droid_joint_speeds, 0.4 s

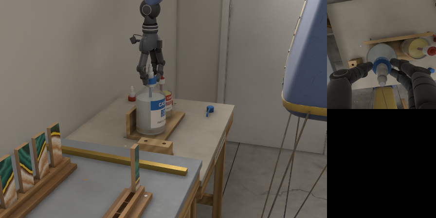R joints 122 14 -127 112 -53 18 -79, 683 3 244, 1 0 -100, -12 -99 0, 44, tips 0 -34 176, 15 32 178, -15 32 178. Torso joints 676. Base. Camera 75 1331 667, 36 -86 -36, -92 -38 0

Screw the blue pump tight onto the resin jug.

[-0.02, 0.01, 0.02, 0.00, -0.03, -0.01, 0.15, 0.82, 0.000, 0.006, -0.001, 0.000, -0.007, 0.000, 0.000, -0.008, 0.000, -0.001, 0.000, 0.000, 0.000]
